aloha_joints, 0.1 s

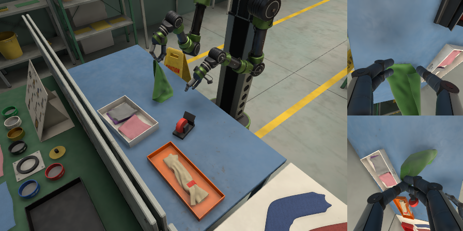R joints -21 18 130 -19 -91 -156, 565 -74 262, 34 13 -93, -93 19 -32, 0, tips 0 -2 142, 12 6 145, -12 7 145. L joints -10 -13 138 -7 -64 -147, 484 129 138, 38 -30 -87, 91 29 30, 47, tips 0 32 145, 12 -31 146, -12 -32 146. Torso joints 578. Base. Camera 1140 888 944, -40 -57 -72, -80 60 -3
[-0.178, -0.219, 2.407, -0.123, -1.121, -2.572, 0.37, 0.000, 0.032, 0.145, 0.012, -0.031, 0.146, -0.012, -0.032, 0.146, -0.369, 0.320, 2.272, -0.337, -1.588, -2.725, 0.00, 0.000, -0.002, 0.142, 0.012, 0.006, 0.145, -0.012, 0.007, 0.145, 0.578, 0.000, 0.000, 0.000]

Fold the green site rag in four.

[-0.132, -0.204, 2.381, -0.064, -1.077, -2.525, 0.38, 0.000, 0.033, 0.145, 0.012, -0.032, 0.146, -0.012, -0.032, 0.146, -0.388, 0.362, 2.282, -0.397, -1.555, -2.741, 0.00, 0.000, 0.006, 0.138, 0.012, -0.003, 0.141, -0.012, -0.003, 0.141, 0.578, 0.000, 0.000, 0.000]
